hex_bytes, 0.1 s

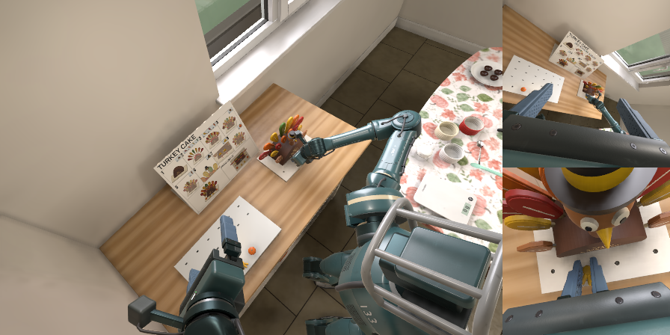R 113 1065 618, -34 89 31, 68 0 73, 14. L -108 462 92, -20 63 75, 53 -57 63, 110. Base. Camera 1114, -7 88 48, 100 8 0

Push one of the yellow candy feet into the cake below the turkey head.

7FA80080C800800800E93800800800800800800000800800800
